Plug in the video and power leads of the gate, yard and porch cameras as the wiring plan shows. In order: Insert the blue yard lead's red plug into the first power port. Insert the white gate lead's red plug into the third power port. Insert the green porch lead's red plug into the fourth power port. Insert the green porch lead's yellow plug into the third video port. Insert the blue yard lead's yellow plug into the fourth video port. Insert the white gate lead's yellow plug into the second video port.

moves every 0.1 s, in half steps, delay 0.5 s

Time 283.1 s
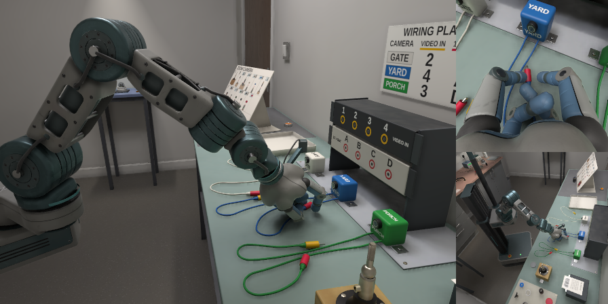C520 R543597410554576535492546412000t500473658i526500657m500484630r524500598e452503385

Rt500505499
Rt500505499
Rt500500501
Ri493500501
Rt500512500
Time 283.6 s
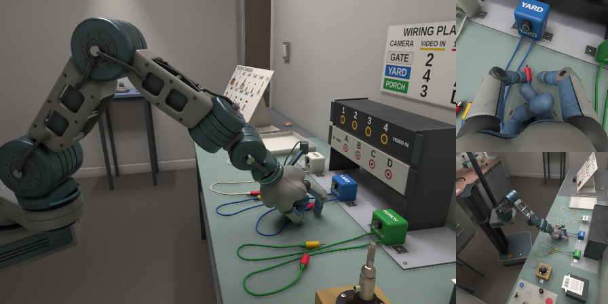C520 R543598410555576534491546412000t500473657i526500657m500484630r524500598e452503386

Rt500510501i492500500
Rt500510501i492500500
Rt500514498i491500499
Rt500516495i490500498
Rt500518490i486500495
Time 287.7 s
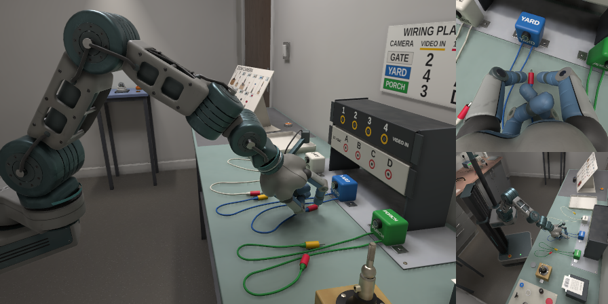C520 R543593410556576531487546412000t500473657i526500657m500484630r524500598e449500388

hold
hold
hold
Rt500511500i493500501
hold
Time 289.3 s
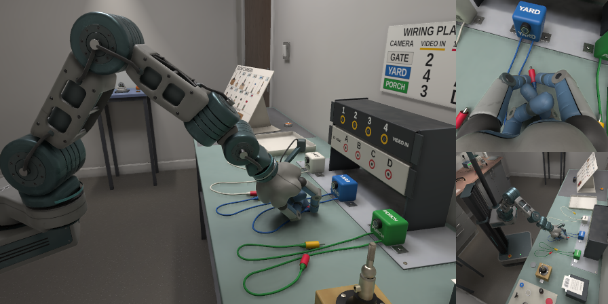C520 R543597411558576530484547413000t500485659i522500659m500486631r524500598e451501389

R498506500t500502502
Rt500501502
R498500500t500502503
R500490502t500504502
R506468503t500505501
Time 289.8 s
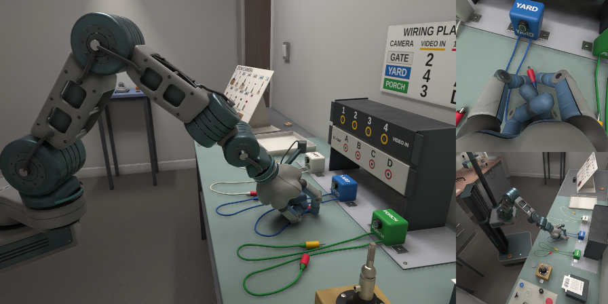C520 R543598410558576529483546413000t500484655i522500659m500484628r524500598e451501389

R510452502t500507498
R506464501t500503497
Rt500501497
hold
hold
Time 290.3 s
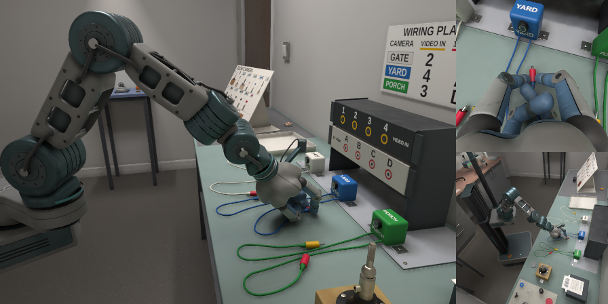C520 R542596410558577528482546413000t500483660i521500659m500485631r524500598e450501389

Rt500491499i508500499m500505507
Rt500489499i507500499m500512512
Ri507500499m500513512
Ri507500500m500514511
Rm500514510
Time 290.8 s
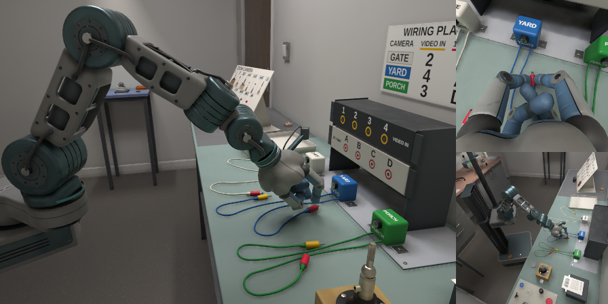C520 R544590411558577528482545413000t500483658i519500658m500485630r524500598e448499390

Rm500515510
Rm500516509
Rm500516507
Rm500514506
Rm500513504
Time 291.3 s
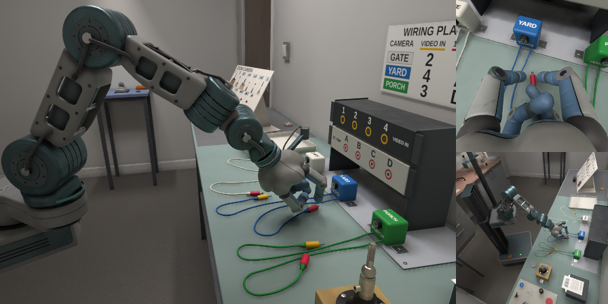C520 R544590411558577528482545413011t500472657i529500657m500501645r524500598e448499390

hold
hold
R500498498495492503500
R503498496489482506500
R503498496484476509500m500501500
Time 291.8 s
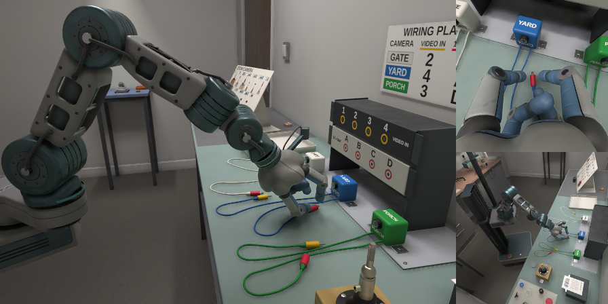C520 R544590411558577528482545413031t500472657i530500658m500521656r524500598e448499390

R503498496482472511500
R503496496480470511500
R503498496480472511500
R503498496480472511500e520520502
R503498496479472512500
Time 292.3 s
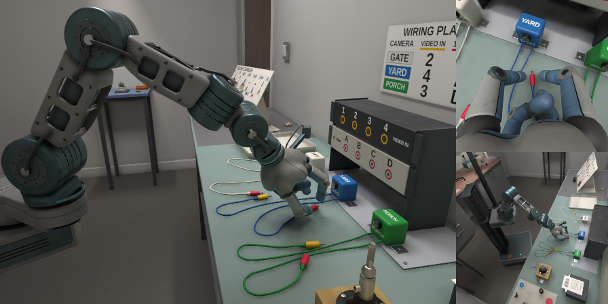C520 R544590410551581529490539408037t500472657i530500658m500528657r524500598e449500389

R501496494479472512500
R502498500482470511500
R502498498482472511500
R503498496480472511500
R502498498480472511500
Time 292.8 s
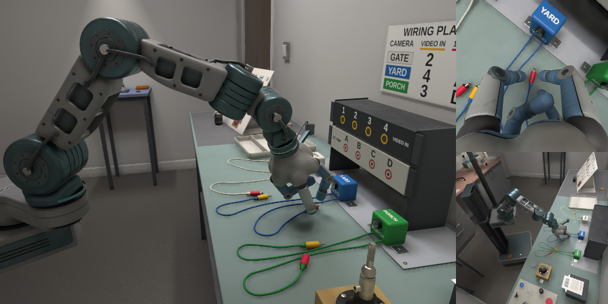C520 R544589409537590525511523403038t500472657i530500658m500528657r524500598e454503390

R502500500480472511500
R502500498482476509500
R502500500486480508500
R500498502491488504500
hold
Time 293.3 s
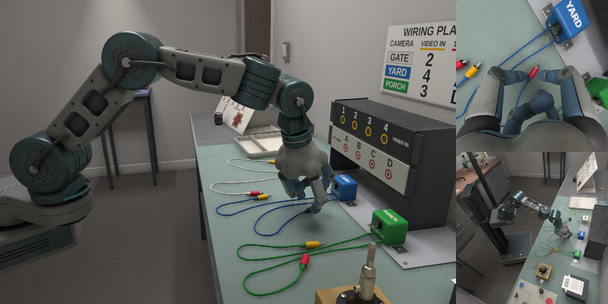C520 R544589408520597515538507408038t500472657i530500658m500528657r524500598e461509395

R500500500
hold
hold
hold
Rt500508500m500492500
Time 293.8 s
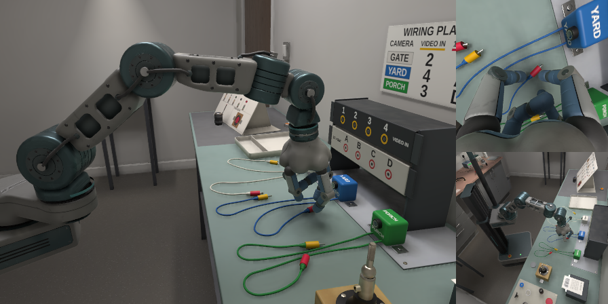C520 R544589408512599507551500414038t500472657i530500658m500528657r524500598e465512398

hold
Rt500507500m500493500
hold
hold
hold
hold
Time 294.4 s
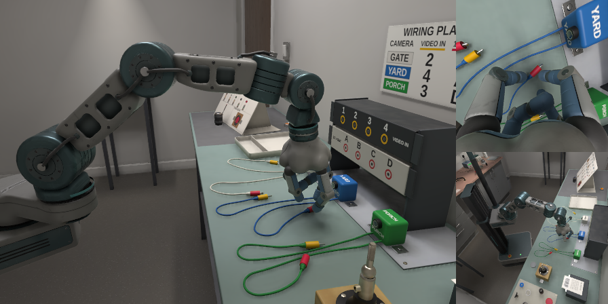C520 R544589408512599507551500414027t500477658i530500658m500523657r524500598e465512399

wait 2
R504506509497500504500
R511512518497500508500
R511516520496500509500
R506516511495502507500
R503514505
R501512504
R502510502
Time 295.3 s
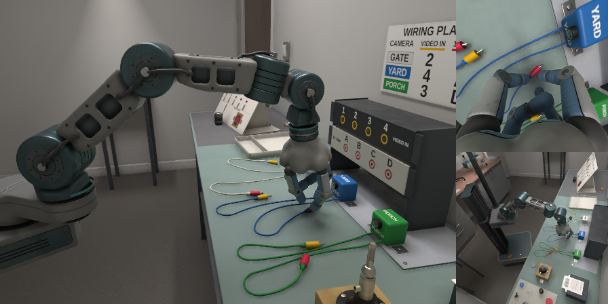C520 R544589408512599507551500414021t500480657i530500658m500520657r524500598e466513399

R504508503
hold
R500504500500500502500
Ri501500500
hold
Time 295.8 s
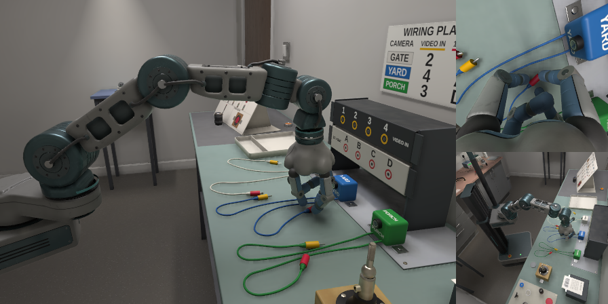C520 R546593411507600504550500413021t500480657i530500658m500520657r524500598e470519404

hold
hold
R500502500502500498500i499500501
R500504500503500496500
Ri498500501
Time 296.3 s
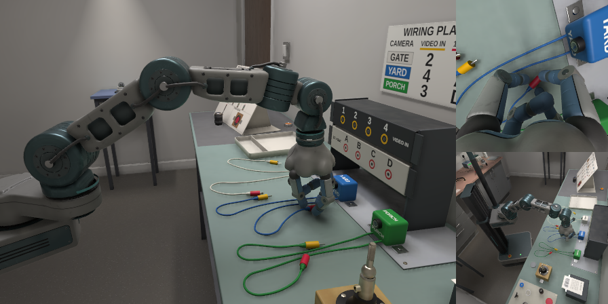C520 R546594411506600504550500413021t500480657i531500657m500520657r524500598e471520404

R498502500500500498500
Ri498500500
Ri498500499
hold
Rt500508500i499500499m500493500
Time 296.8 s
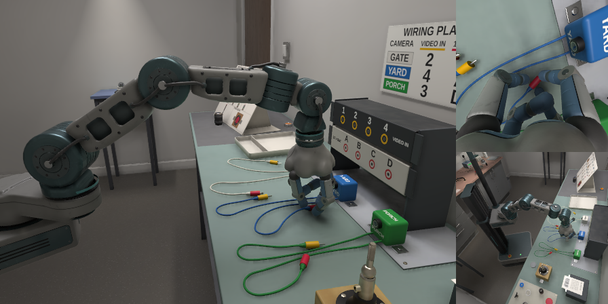C520 R546594411508600505550500413021t500480657i531500658m500520657r524500598e470518403

Ri500500499
Rm500493500
Rt500503500i501500499m500493500
Rt500504499i501500500m500493499
Rt500506498m500493499
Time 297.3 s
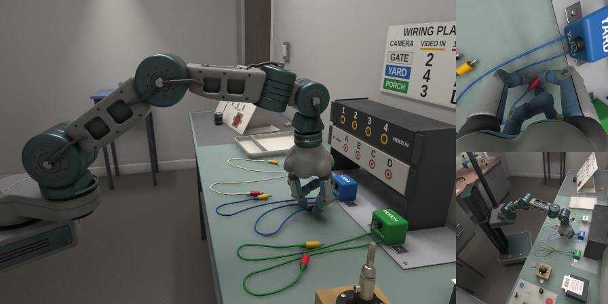C520 R546594412509599505550500414021t500480658i530500658m500520657r524500598e470518403

Rt500508497i500500501m500492499
Rt500509496m500491498
Rt500510494m500488496
Rt500511493m500484492
Rt500512492m500485492
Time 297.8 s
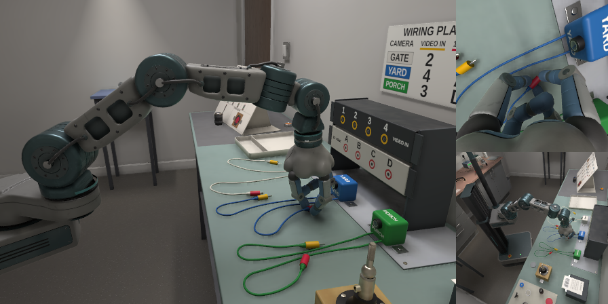C520 R546594411509599505550500413009t500486659i531500657m500514659r524500598e470518403

hold
Rt500512493
R500506500502500500500t500512494m500485493
R500504498508500489500t500512495i499500500
R498502498514500478500t500511496
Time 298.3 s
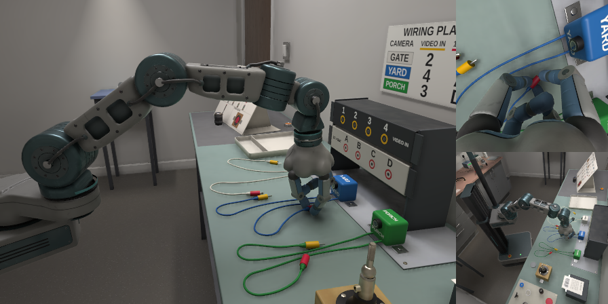C520 R546594411509599505550500413007t500488658i531500658m500514661r524500598e470518403

R494502497518500471500
R494504497518500471500
R494504499520500471500
R496506499520500471500e461480458
R496506499520500471500
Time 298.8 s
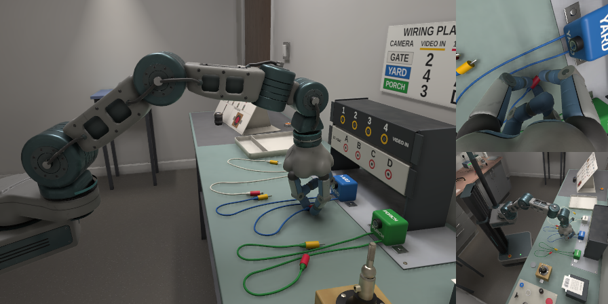C520 R546594411512599506550500413007t500489657i531500658m500514660r524500598e468516402

R496506499520498471500
R496508499520498471500
R496508499518500471500
R496508499518500471500
R498508500517500473500
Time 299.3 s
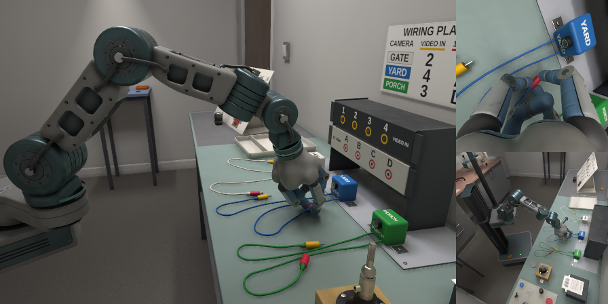C520 R546594411538590521550499413007t500489658i531500658m500515661r524500598e456506392

R498506500513500484500
R500504500
Rt500499500
Rt500498499
Rt500497499i493500501m500485493
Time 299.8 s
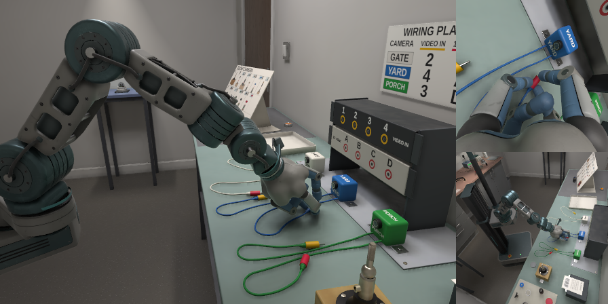C520 R545595411562570535550499413007t500489658i530500658m500515661r524500598e450504383

Rt500502497m500487493
Rt500508496i492500501m500488494
Rt500513494i492500499m500488493
Rt500518494i489500498
Rt500517495i488500497m500487493
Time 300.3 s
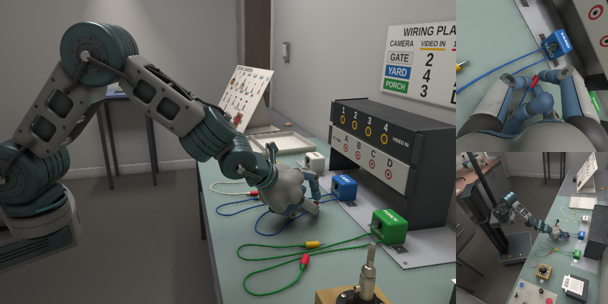C520 R545595411565566538550500413008t500485659i530500658m500513660r524500598e450505382

Rt500517495i488500496
Rt500502498i499500499
Rt500503496i498500497
Rt500502495i499500497
Rt500507493i497500497
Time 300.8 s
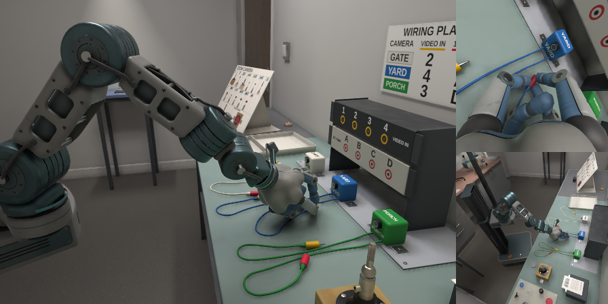C520 R545595411565566538550500413007t500485658i521500659m500511659r524500598e450505382

Rt500512492i495500497
Rt500516492i494500498
Rt500517494i493500499m500486492
hold
hold
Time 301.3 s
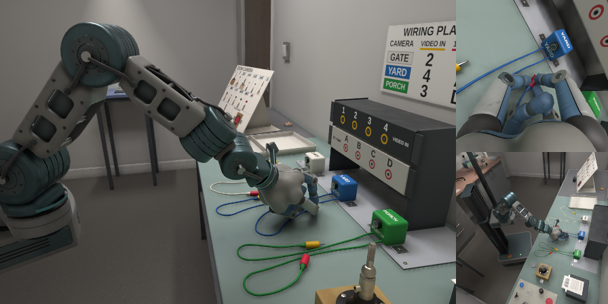C520 R545595411565566538550500413008t500484658i520500657m500511659r524500598e450505382

R500494500
R502484498
R506464501
R508450501
R506464503
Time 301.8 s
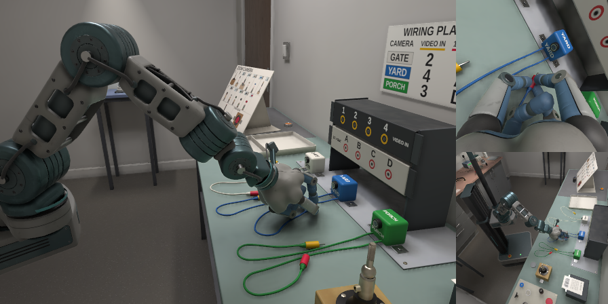C520 R545595411565566538550500413007t500488657i519500658m500514660r524500598e450505382

R504486503
hold
R500500500
R496496501
R485476516500508502500
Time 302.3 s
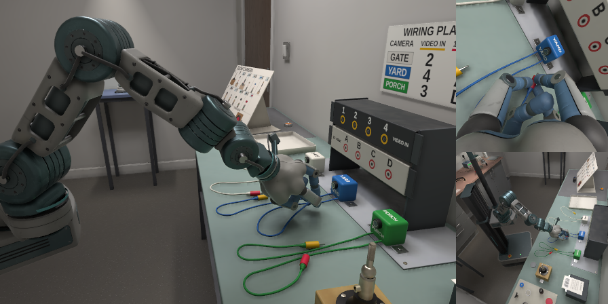C520 R546588411565566538550500413007t500489657i519500658m500515660r524500598e447502382

R475452534497516504500
R478440565497520506500
R490446588497524506500
R514456600497526508500
R534462600497528508500
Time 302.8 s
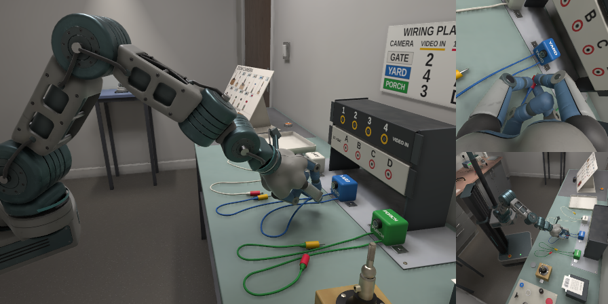C520 R546586411565566537549501413007t500489657i519500658m500515660r524500598e445500384

R559474588497528508500
R576484573497528506500
R580492551497526506500e567542575
R573496534497526506500e563546565
R556500518499520504500
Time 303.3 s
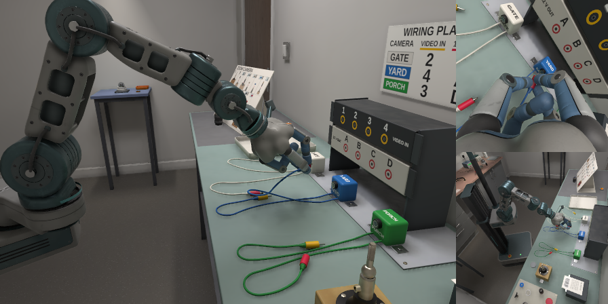C520 R544574428567570524533501406007t500489657i519500658m500515660r524500598e438494398

R539502511500512502500
R520502504
hold
hold
hold
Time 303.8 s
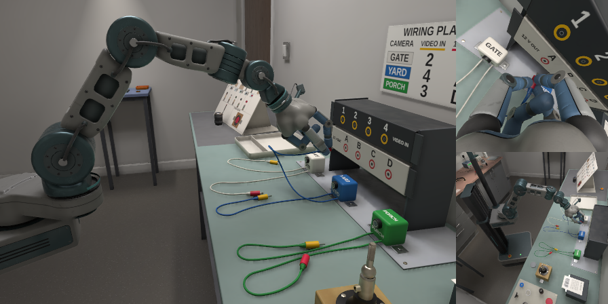C520 R564569445566575505507500400007t500489657i518500658m500515660r524500598e456504421

hold
R506500499
R512498500500502498500
R514500503
R511500504
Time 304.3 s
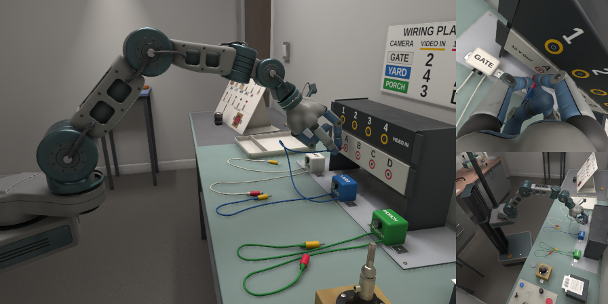C520 R567570446566575502504500400007t500489657i518500658m500515660r524500598e458506423

hold
hold
hold
hold
R508502501
